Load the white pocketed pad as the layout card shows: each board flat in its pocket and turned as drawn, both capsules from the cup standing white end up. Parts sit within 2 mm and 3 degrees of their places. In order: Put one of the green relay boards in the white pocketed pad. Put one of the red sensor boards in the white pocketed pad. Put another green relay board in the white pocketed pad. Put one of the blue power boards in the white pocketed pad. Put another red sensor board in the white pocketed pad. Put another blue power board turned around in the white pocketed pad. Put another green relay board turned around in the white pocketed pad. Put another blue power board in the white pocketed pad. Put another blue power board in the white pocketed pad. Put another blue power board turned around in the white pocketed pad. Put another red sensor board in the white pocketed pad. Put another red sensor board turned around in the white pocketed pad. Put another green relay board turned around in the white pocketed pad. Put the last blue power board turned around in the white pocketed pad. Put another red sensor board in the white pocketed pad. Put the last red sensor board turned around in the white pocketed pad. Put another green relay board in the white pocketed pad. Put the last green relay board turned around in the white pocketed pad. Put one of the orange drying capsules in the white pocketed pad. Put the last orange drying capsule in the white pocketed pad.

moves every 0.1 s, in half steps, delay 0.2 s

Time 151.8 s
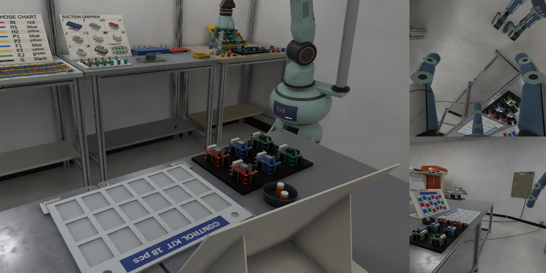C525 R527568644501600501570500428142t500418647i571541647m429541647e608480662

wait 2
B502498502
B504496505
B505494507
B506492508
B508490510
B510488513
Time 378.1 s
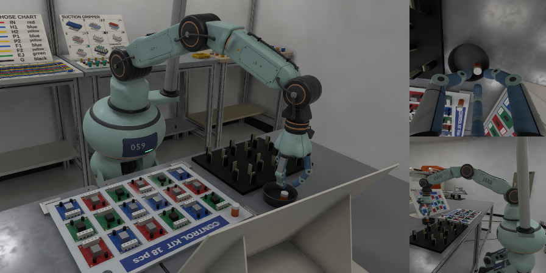C525 R563622440500600500529500404027t500478647i518510647m481511646e500533495

R499522498500512500500
R499530498500508500500
R500532500
R500528500
R500520500
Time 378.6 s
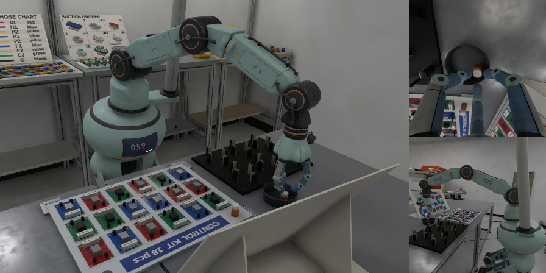C525 R563628440500600500520500402027t500478647i518510647m481511646e501536494

R500512500
hold
hold
hold
Rt500506500i495498500m504498501
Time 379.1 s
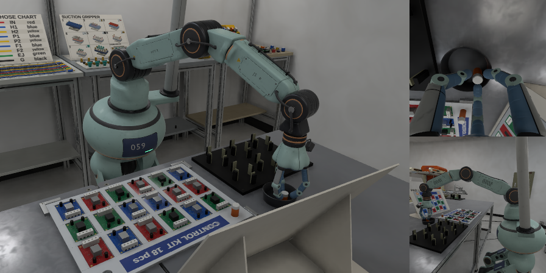C525 R563631440500600500520500402026t500479647i518510647m481511646e501537493

hold
Rt500506500i495497500m504497500
Rt500506500i495497500m506497500
Rt500502499i498499499m503498499
Rt500504498i495497497m506497497
R500500500t500504497
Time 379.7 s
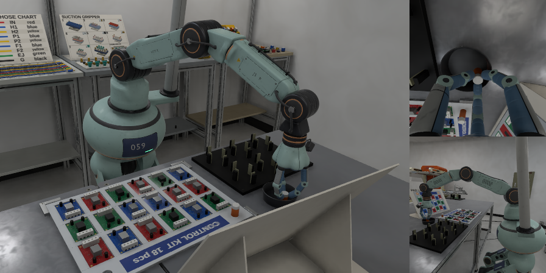C525 R563631440500600500520500402017t500485648i514508647m485509648e501537493

R500498500m505497497
R500482500
R500460500
R500446500
R499440502
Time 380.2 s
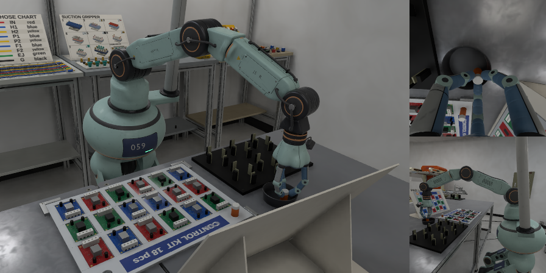C525 R563627440500600500520500402016t500485647i514508647m485509647e501535494

R500450500
R500468500
R500488500
hold
hold
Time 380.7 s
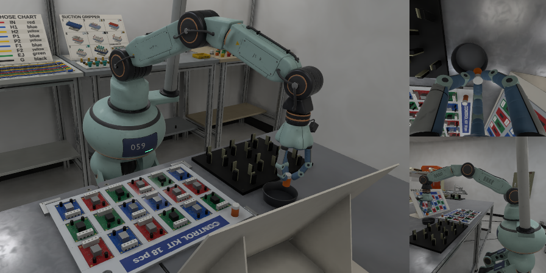C525 R563616440500600500520500402016t500485647i514508647m485509647e499530495

hold
R495494497
R486484492
R462470481
R436460468
R414466456
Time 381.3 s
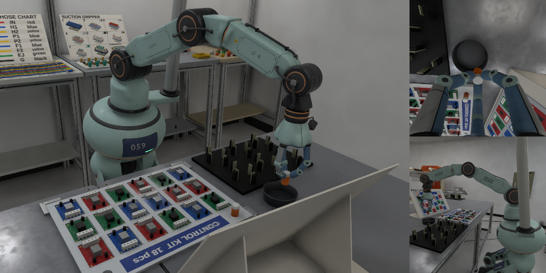C525 R557612437500600500520500402016t500485647i514508647m485509647e497527495

R400478448
R395490445
R393496444
R391500444
R389500443
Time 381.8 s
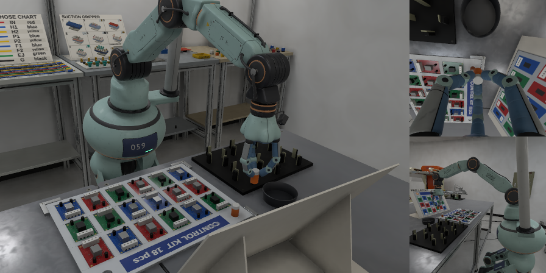C525 R529607423501600500520500402016t500485647i514508647m485509647e482516491

R389500443
R393500444
R391500444
R395500445
R393500444
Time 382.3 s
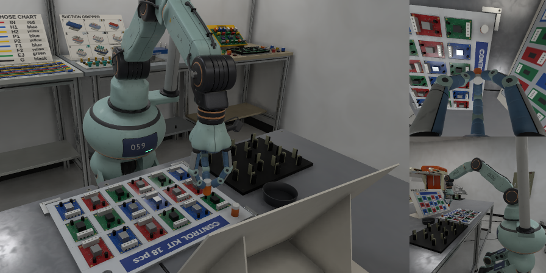C525 R498607408501600500520500402016t500485647i514508647m485509647e469514485

R395500445
R395500445
R391502444
R394500447
R407500452
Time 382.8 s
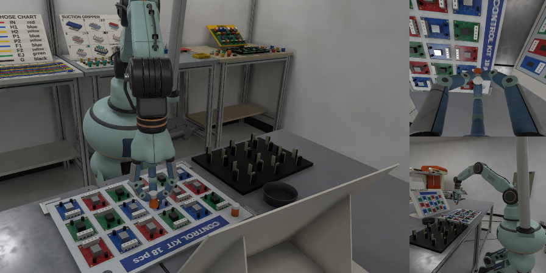C525 R471607394501600500520500402016t500485647i514508647m485509647e456519476

R427500464
R452502477
R476500487
R493500496t500503499m504496498
hold
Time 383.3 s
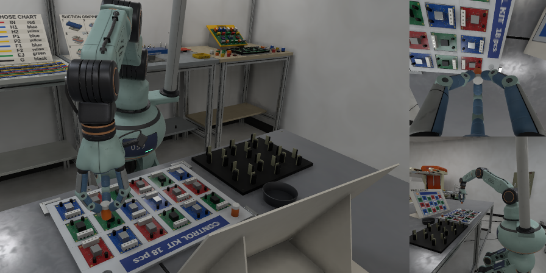C525 R454607386501600500520500402016t500485647i514508647m485509647e448526471

hold
B504502497
B515507490
B529513481
B541518474
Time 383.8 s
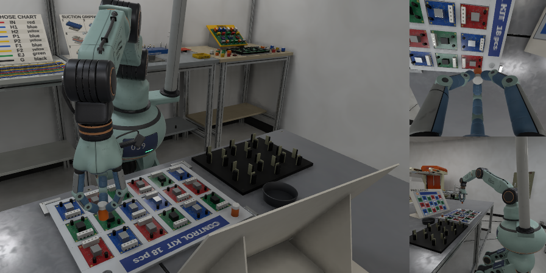C525 R453607385501600500519500402016t500484647i513508647m485508647e449526469

B544520472
B540518474
B527513481
B511505492
hold
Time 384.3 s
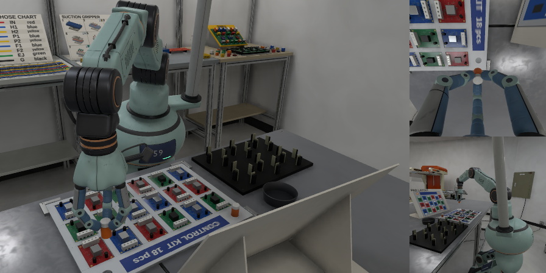C525 R459608371500600500510500400016t500484647i513508647m485508647e461526457

R493498502
hold
hold
hold
hold
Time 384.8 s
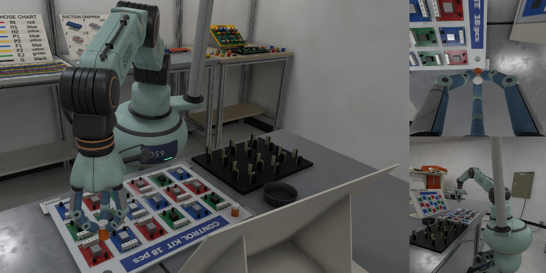C525 R458608371500600500510500400016t500484647i513508647m485508647e461526456

hold
hold
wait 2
Rt500504498m505498498
R499504498
R499518498
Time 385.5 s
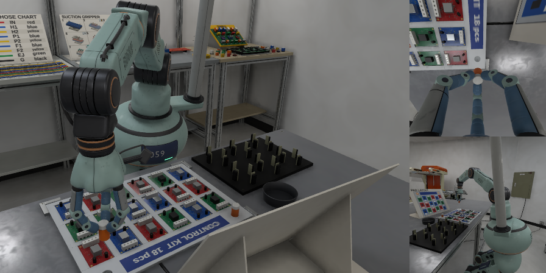C525 R458608371500600500510500400016t500484647i513508647m485508647e461526456

R499536498
R500554500
R500566500
R500566500
R500558500
